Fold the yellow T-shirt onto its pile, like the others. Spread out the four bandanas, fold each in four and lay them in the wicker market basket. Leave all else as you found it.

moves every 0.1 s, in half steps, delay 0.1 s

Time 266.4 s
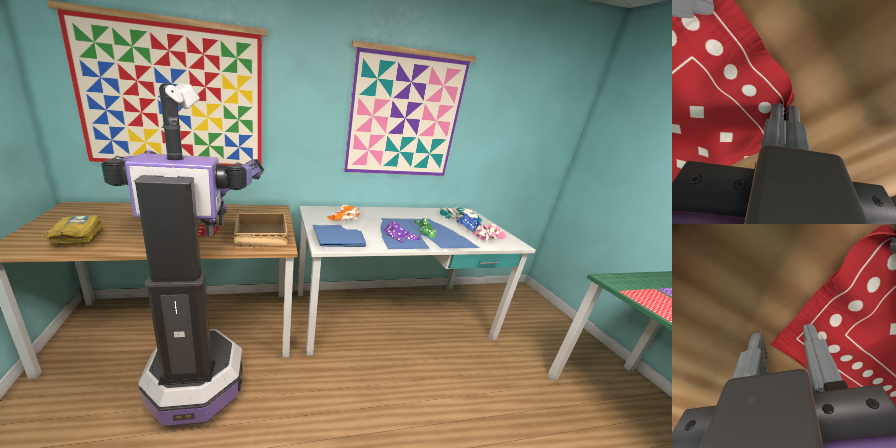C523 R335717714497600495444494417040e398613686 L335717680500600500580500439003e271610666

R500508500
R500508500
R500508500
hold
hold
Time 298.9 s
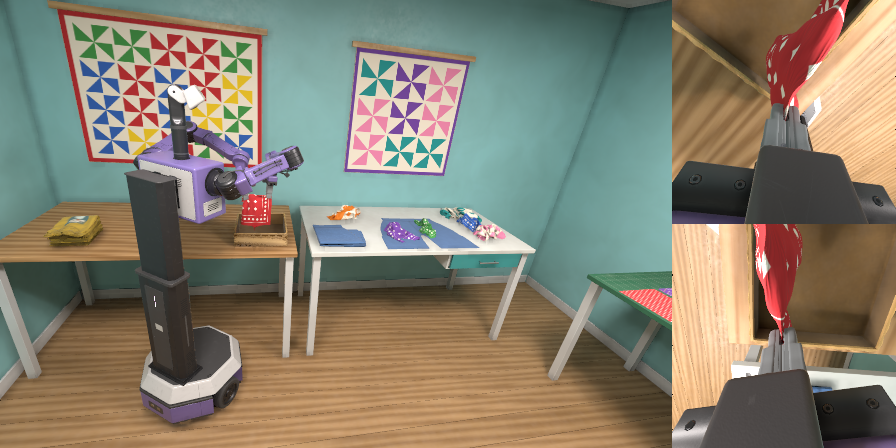C523 R420651682491599494456501590003e458576610 L391651667507600506564501423003e312572692

hold
hold
hold
hold
hold
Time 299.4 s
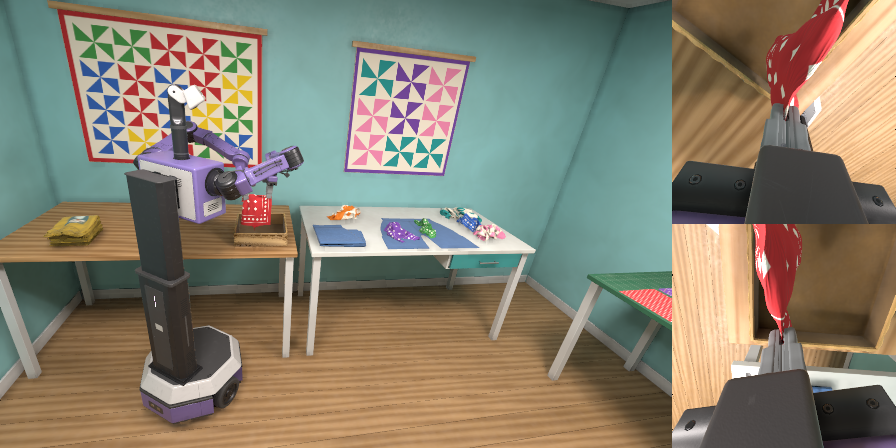C523 R420651682491599494456501590003e458576610 L391651667507600506564501423003e312572692

hold
hold
hold
hold
hold
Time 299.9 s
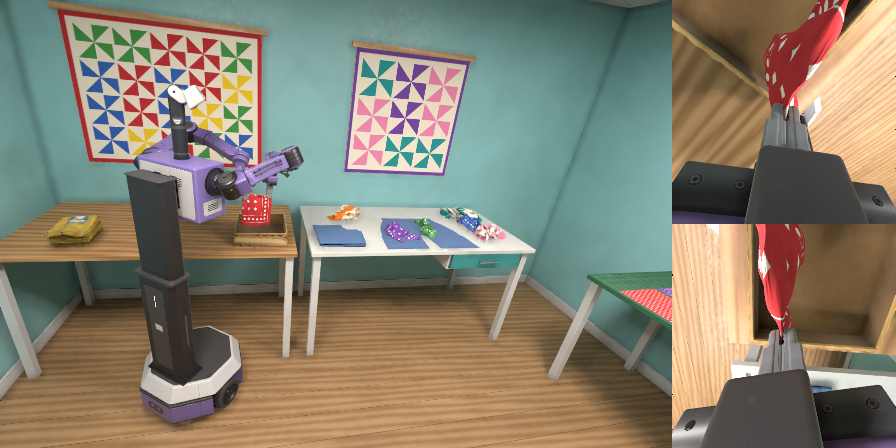C523 R420651682491599495456501590003e458576610 L391651667507600506564501423003e312572692

hold
hold
hold
hold
hold
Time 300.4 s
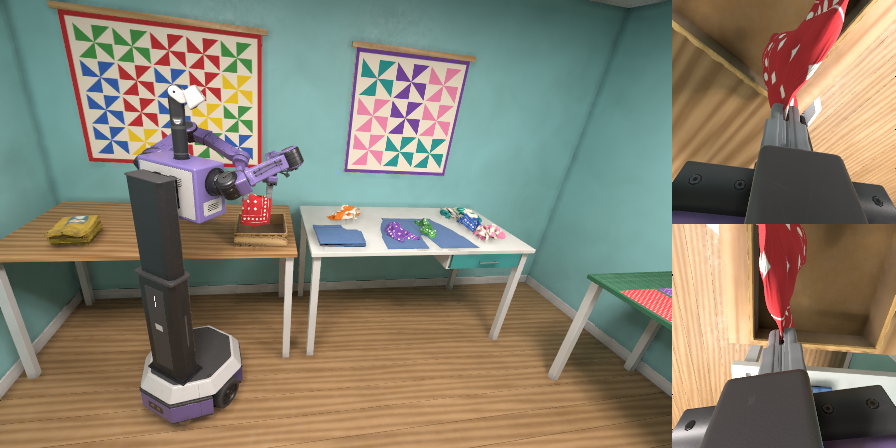C523 R420651682491599495456501590003e458576610 L391651667507600506564501423003e312572692

hold
hold
hold
hold
hold
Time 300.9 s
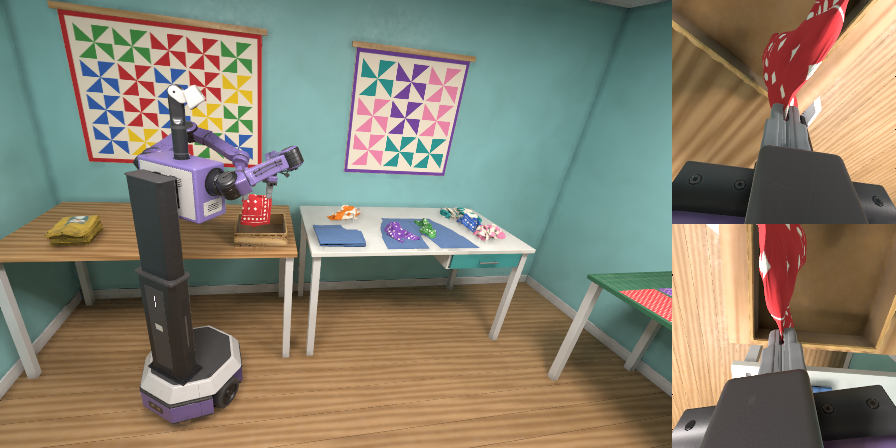C523 R420651682491599495456501590003e458576610 L391651667507600506564501423003e312572692

hold
hold
hold
hold
hold
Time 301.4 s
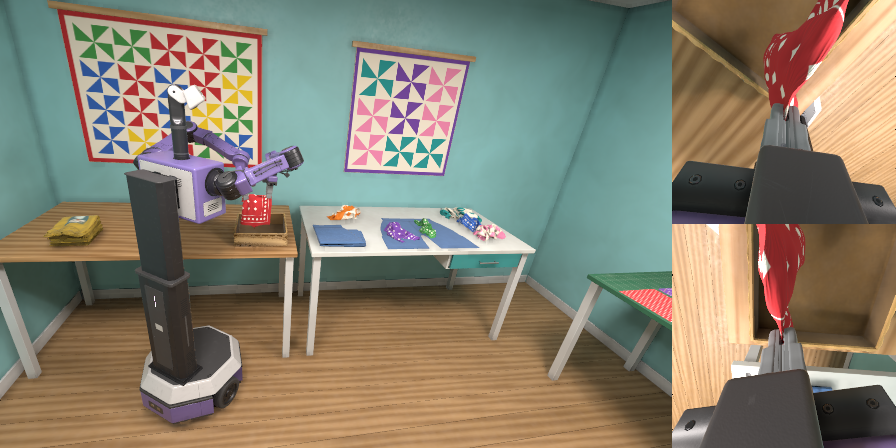C523 R420651682491599495456501590003e458576610 L391651667507600506564501423003e312572692

hold
hold
hold
hold
hold
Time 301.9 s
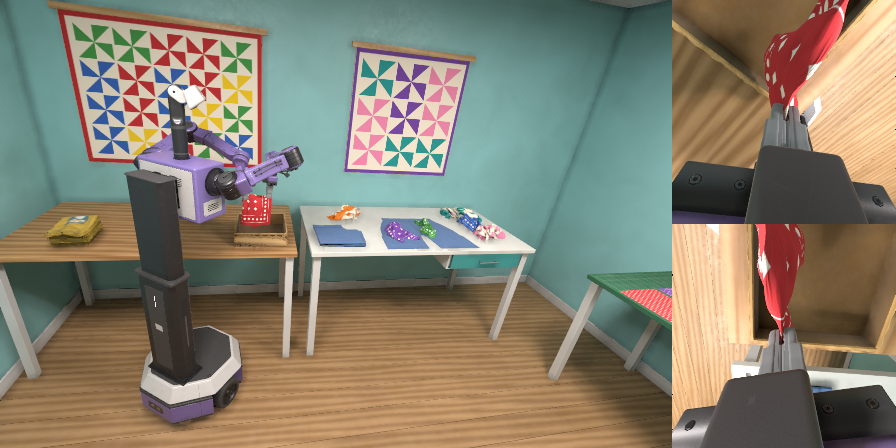C523 R420651682491599495456501590003e458576610 L391651667507600506564501423003e312572692

hold
R503504495500502500500 L500504500
R505510488502506500500 L502510501502502500500
R512520481504512501500 L504520501502504501500
R517526477504518501500 L507526502504506501500
R522538474507524502500 L509538502505508503500
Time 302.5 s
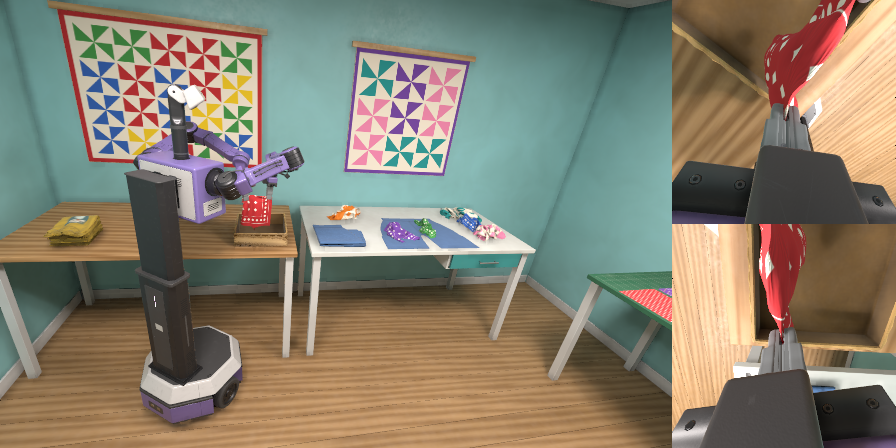C523 R420653680491599496459500591003e459577608 L392653668507600507564501423003e313573692

R524548473507528502500 L510548506507508502500
R519560477507530502500 L506560507507510502500
R513564486507526502500 L502564508505508503500
R506568499502518500500 L498568509502506501500
R500568508 L497568511498504499500
